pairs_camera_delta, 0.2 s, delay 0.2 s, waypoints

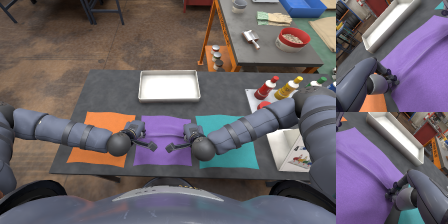R 86 122 670, 0 50 86, -8 -86 50, 0, tips 12 47 120, 22 43 123, 5 58 123, -10 43 56, -22 42 51. L -121 110 675, -1 50 87, -17 86 -49, 0, tips 15 -52 122, 24 -47 125, 6 -51 125, -10 -43 56, -22 -42 51. Base. Head 0 60. Camera 1504, 0 -50 -87

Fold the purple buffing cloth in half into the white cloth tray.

R: position x=+0 y=+0 z=+1 rotation rx=-0.2 ry=+0.0 rz=+0.0 grip=+26 thumb thumb_x=+3 thumb_y=-23 thumb_z=+4 index index_x=+2 index_y=+26 index_z=+1 middle middle_x=+1 middle_y=+9 middle_z=+3 ring ring_x=+0 ring_y=-3 ring_z=+9 little little_x=+1 little_y=-2 little_z=+6 | L: position x=+1 y=+2 z=+1 rotation rx=-0.1 ry=+0.0 rz=+0.0 grip=+22 thumb thumb_x=+0 thumb_y=+24 thumb_z=+2 index index_x=+0 index_y=-20 index_z=+0 middle middle_x=+0 middle_y=-15 middle_z=+0 ring ring_x=+0 ring_y=+2 ring_z=+9 little little_x=+1 little_y=+3 little_z=+7 | base forward=+0 left=+0 turn_left=+0.1 | head pan=+0.0 tilt=-0.1
